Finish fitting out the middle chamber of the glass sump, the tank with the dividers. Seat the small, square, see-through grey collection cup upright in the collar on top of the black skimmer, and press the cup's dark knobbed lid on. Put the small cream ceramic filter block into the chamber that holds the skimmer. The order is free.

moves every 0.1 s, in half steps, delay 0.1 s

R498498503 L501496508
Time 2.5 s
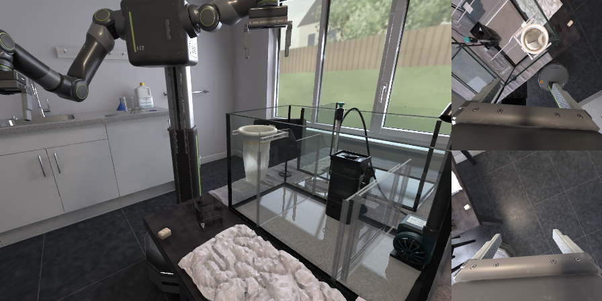C518 R346522393510593465405499470110e341503478 L531484433500600500401500515110e565413496

L501498508
L499502509499502502500
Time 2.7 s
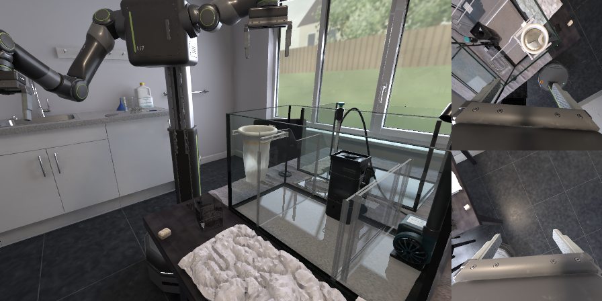C518 R346522393509593465405499470110e341503478 L531484433500600501401500515110e565414496

L494510508498506503500
L493518507497510505500
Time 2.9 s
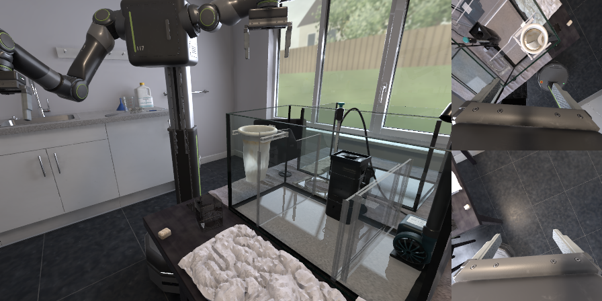C518 R346522393509593465405498470110e341503478 L530485433499600500401499517110e566414496

L488526506495514507500
L482534504494518508500
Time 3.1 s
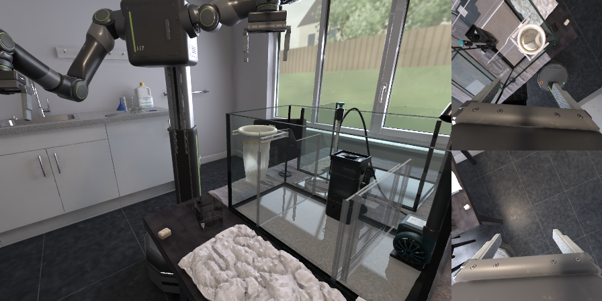C518 R346522393509593465405499470110e341503478 L529488433496600498403496522110e567419497

L476540503493522510500
L470544501491524513500
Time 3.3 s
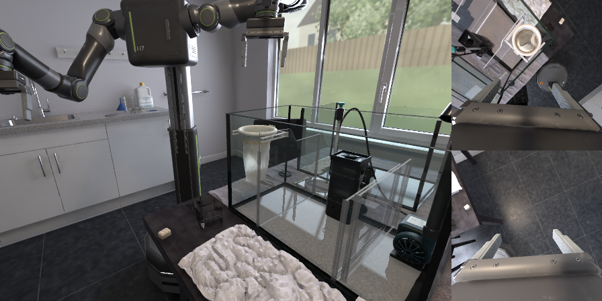C518 R346522393509593465405498470110e341503478 L526493432492600496405493530110e568429497

L461548499488526513500
R498500503 L452550498486526512500
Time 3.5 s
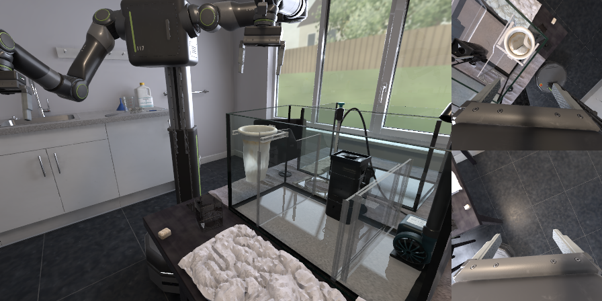C518 R346522393509593465405498470110e341503478 L523499432486599493409490540110e569438498

L443550494485528514500
L435548491482528514500
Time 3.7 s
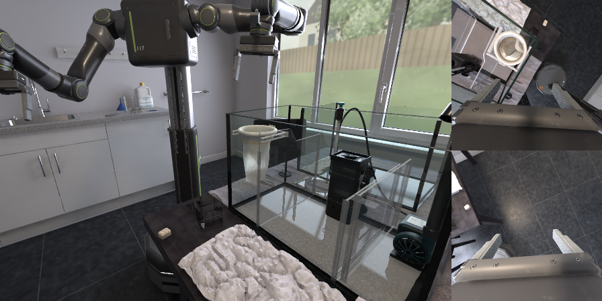C518 R346522393509593465405498470110e341503478 L516504431480597490414487550110e567452498

L431544490480526515500
L424540490480526515500
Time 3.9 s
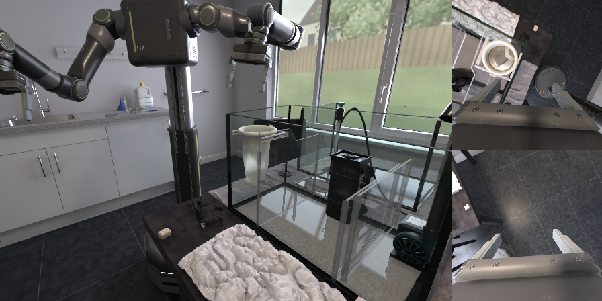C518 R346522393509593465405498470110e341503478 L509510429473595485421487560110e564465499

L421532490479526512500
L419526489479524512500
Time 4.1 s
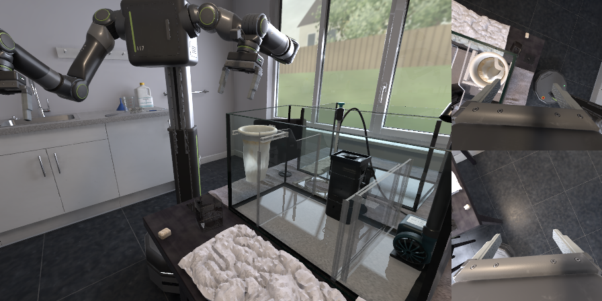C518 R346522393509593465405498470110e341503478 L500514428466592481428488568110e558478499

L420520487479520512500
L423514487479518512500
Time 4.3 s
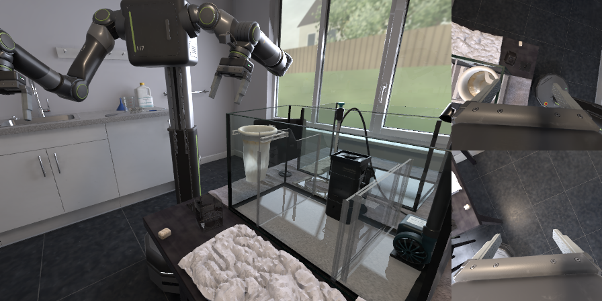C518 R346522393509593465405498470110e341503478 L491516426460589477434490575110e551488498

L428508490480516510500
L436504493483512507500
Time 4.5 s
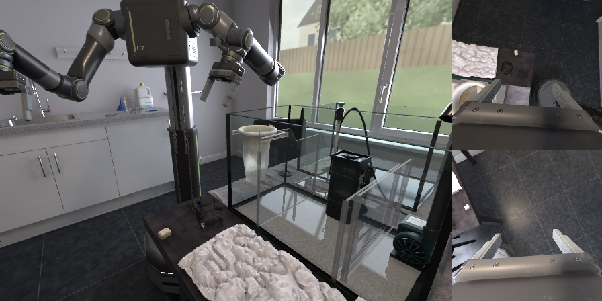C518 R346522393509593465405498470110e342503478 L483518425455585473440493579110e544497498

L443500494485510507500
L452498495488508506500
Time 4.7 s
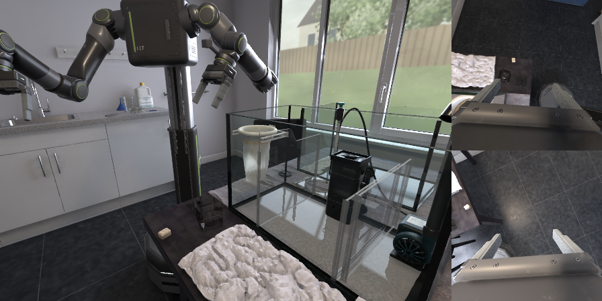C518 R346522393509593465405498470110e342503478 L477518424452582470443496582110e538503498

L462496498489506505500
L474496499492504504500
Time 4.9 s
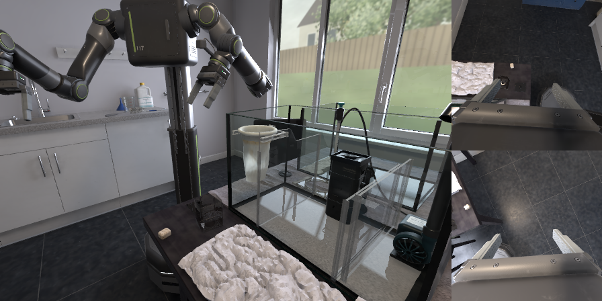C518 R346522393509593465405499470110e342503478 L473518423449580468445499583110e533506498

L486498500496502502500
L494498501
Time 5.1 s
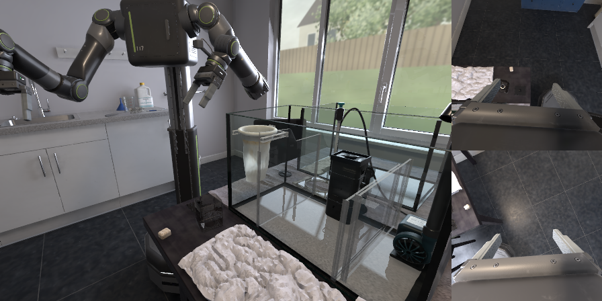C518 R346522393510593465405499470110e342503478 L471518423448579467446499584110e531508498

hold
hold
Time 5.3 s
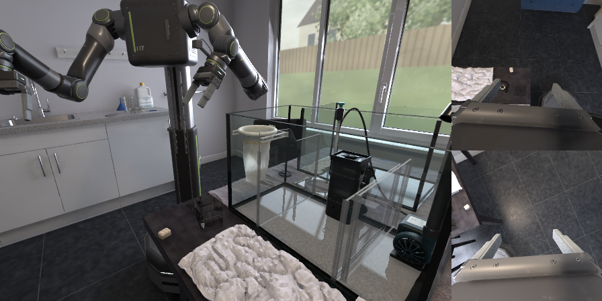C518 R346522393510593465405499470110e342503478 L471517423448579467446500584110e531508498

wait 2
L499498504
L498498506
hold
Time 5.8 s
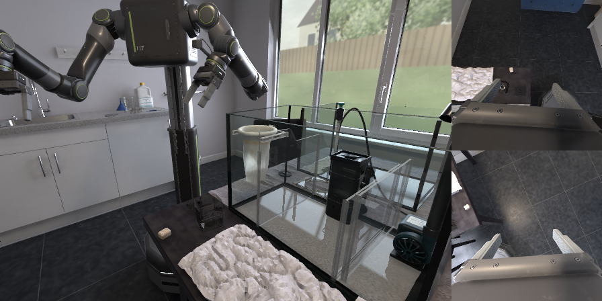C518 R346522393509593465405499470110e342503478 L471517423448579467446500584110e531508498

hold
hold
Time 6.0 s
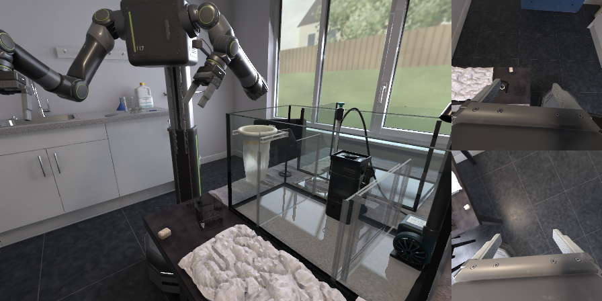C518 R346522393509593465405499470110e342503478 L471517423448579467446500584110e531508498

R499500502 L499500502
R499510502e501510496 L499510502e498512496
R500524503e501524496 L500524503e498528496
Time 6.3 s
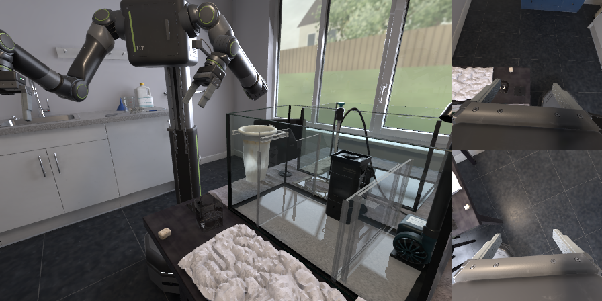C518 R346523393509593465405498470110e342504478 L471518423448579467446500584110e531509498

R500536503e501536498 L500536503e498538496
R499546502e501540498 L499544502e493546500
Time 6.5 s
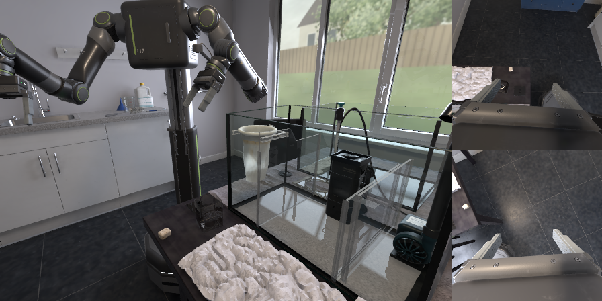C518 R346527393510593465405499470110e342508478 L471523423448579467446499584110e531513499

R499550502e502542501 L499548502e492548501
R499546504e501542498 L498546503e493546500
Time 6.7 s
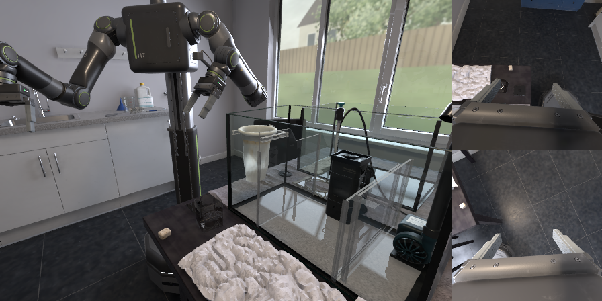C518 R346533393510593466405499470110e342513479 L471528423448579467446500584110e530518499

R499540504e500540497 L498540503e497544498
R499536502e501538496 L499536504e498542496
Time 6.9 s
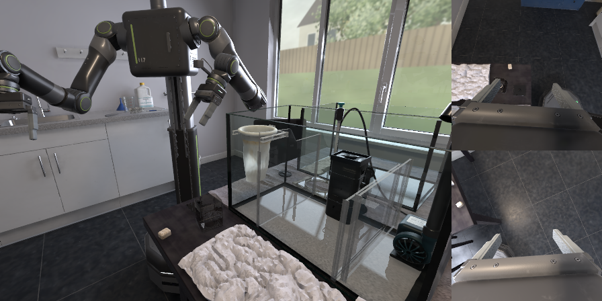C518 R346538393510593466405499470110e342518479 L471533423448579467446499584110e530523499

R499536502e501536496 L500536503e498540496
R499536502e500536497 L499538502e496540495
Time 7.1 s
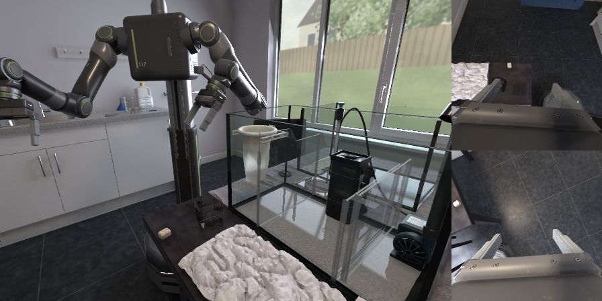C518 R346542393510593465405499470110e342522479 L471537424448579467446500584110e530527499

R499538502e500538497 L499538502e495542497
R499538502e500538497 L499538502e498542496
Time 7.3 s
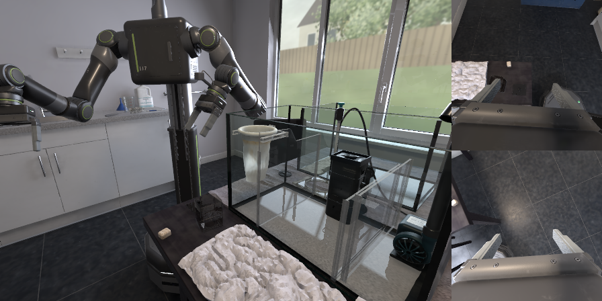C518 R346547393510593465405499470110e342527479 L471542423448579467446499584110e530531499

R500538503e500538497 L499538502e498542496
R500538503e500538497 L500538503e498542496
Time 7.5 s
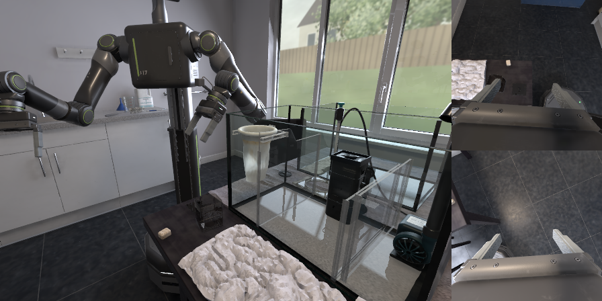C518 R346551393510593465405499470110e342531479 L471546423448579467446500584110e530536499

R499530502e499536494 L500530503e501538491
R499518502e497526493 L499518502e504528488
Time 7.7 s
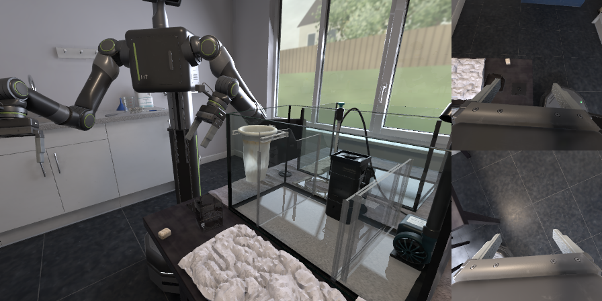C518 R346555393510593465405499470110e342535478 L471550424448579467446499584110e531540499

L499504502
hold
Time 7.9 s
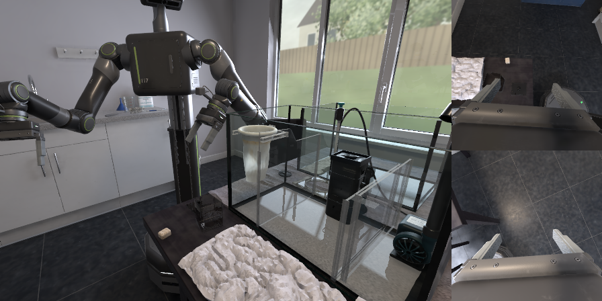C518 R346556393510593465405499470110e341537478 L471551423448579467446499584110e531542498

hold
hold
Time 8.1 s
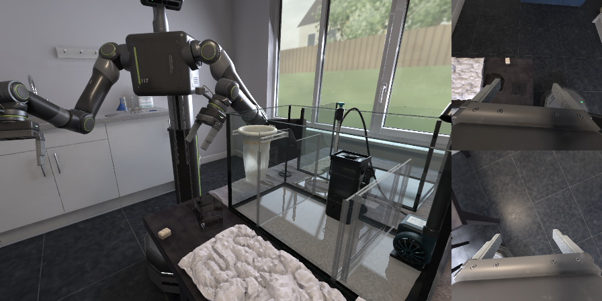C518 R346556393509593465405498470110e342537478 L471551423448579467446500584110e531541498

hold
L500522500498500499460
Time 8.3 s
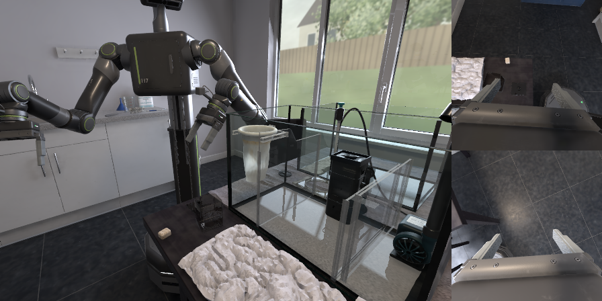C518 R346556393509593465405499470110e342537478 L471551424448579467446500584110e531541498

L501546498498500499460
L503568500500500500460
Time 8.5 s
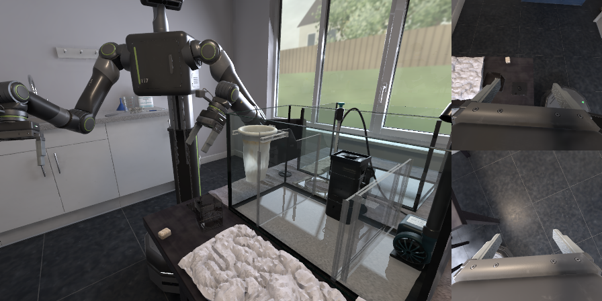C518 R346556393509593465405499470110e342537478 L471556423449579467446500584110e528544501

L504584498
L505594496500500500460
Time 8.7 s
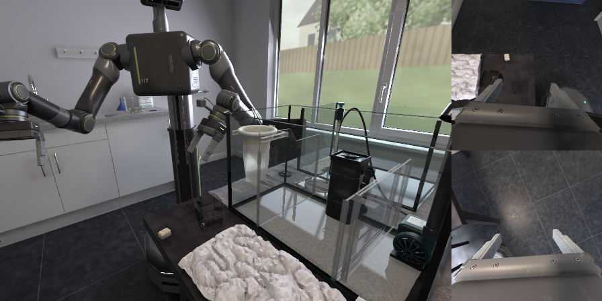C518 R346556393509593465405499470110e342537478 L471565423448579467446500584087e524547505

L507596493500500500468
L509592491
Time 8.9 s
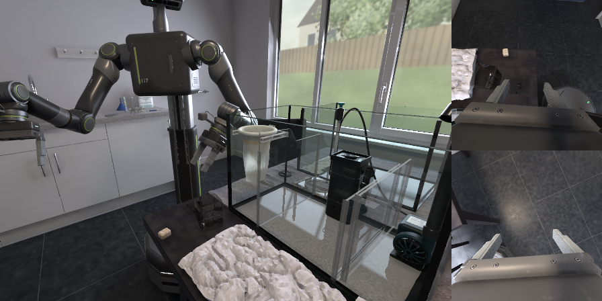C518 R346556393510593465405499470110e342537478 L472576422448579467446500584060e520549509

L510584490
L509566491
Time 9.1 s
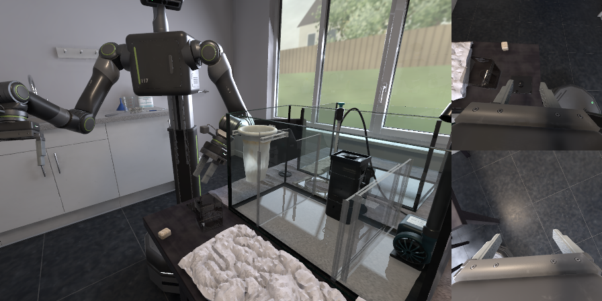C518 R346556393510593465405499470110e342537478 L473586420448579467446499584055e517550510

L506544495
L504522498
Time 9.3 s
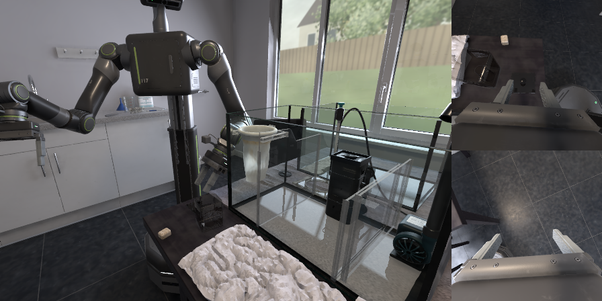C518 R346556393510593465405499470110e342537478 L474591419448579467446500584055e515551510

hold
hold
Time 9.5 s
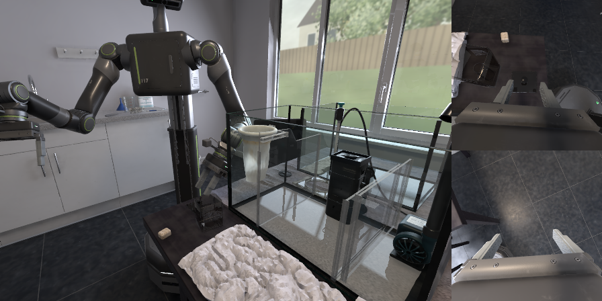C518 R346556393510593465405499470110e342537478 L474592419448579467446500584055e515551510

hold
L493512493500500500485
L488526486
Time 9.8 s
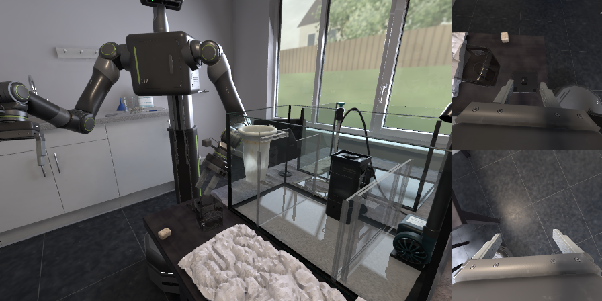C518 R346556393510593465405499470110e342537478 L474593419448579467446500584055e514552509

L484532484
L486532485498500499500
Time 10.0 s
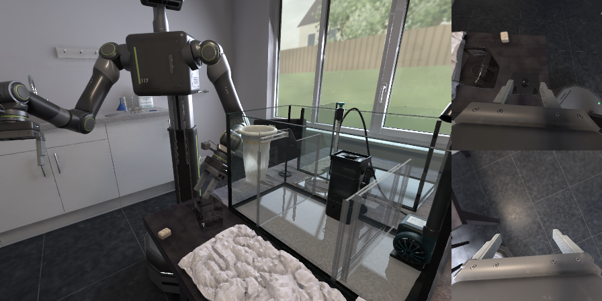C518 R346556393509593465405499470110e342537478 L472596417448579467446499584055e511553507

L487528488
L490524493
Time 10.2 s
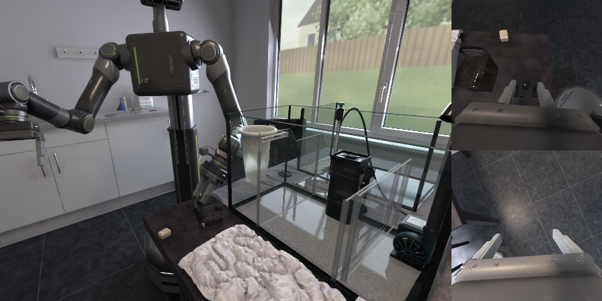C518 R346556393510593465405499470110e342537478 L471600415448579467446500584040e509553506

L494514498
hold
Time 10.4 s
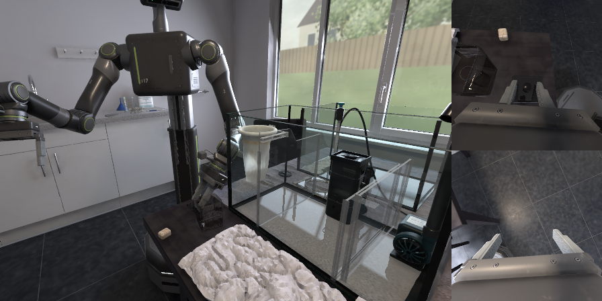C518 R346556393510593465405499470110e342537478 L470603414448579467446500584040e507554505

L499498502
L499498502500500500460
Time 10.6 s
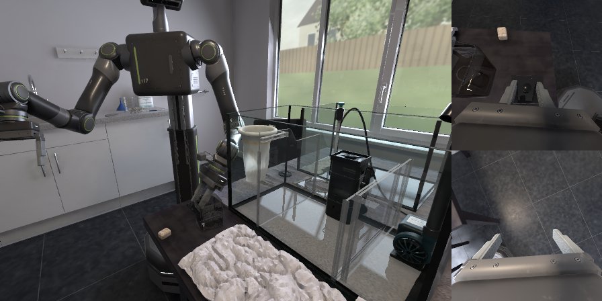C518 R346556393510593465405499470110e342537478 L470603414448579467446500584040e507554505

hold
hold
hold
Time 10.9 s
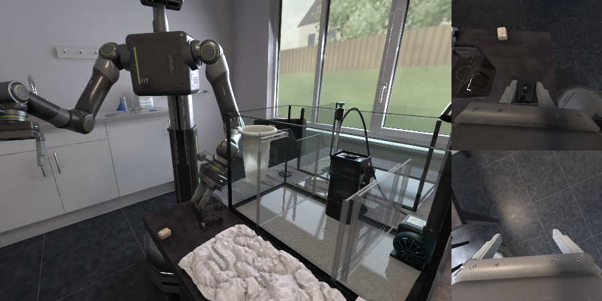C518 R346556393510593465405499470110e342537478 L470603414448579467446500584029e507554505

hold
hold
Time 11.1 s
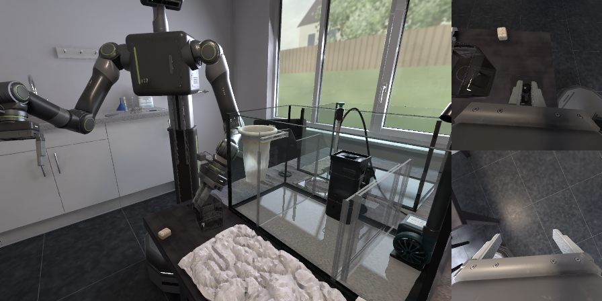C518 R346556393510593465405499470110e342537478 L470603414448579467446500584016e507554505

hold
hold
L500474503500492500500
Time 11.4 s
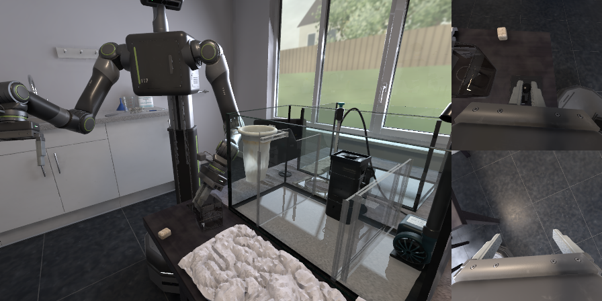C518 R346556393510593465405499470110e342537478 L470603414448579467446500584016e507554505

L500446503500484500500
L498422503500478500500
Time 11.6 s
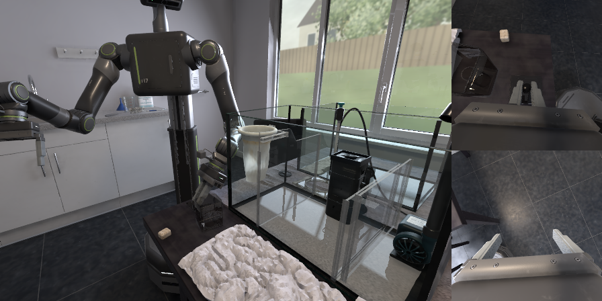C518 R346556393510593465405499470110e342537478 L470597414451579464441500581016e508554507

R499498504 L498410503500472500500
L502418497499466502500
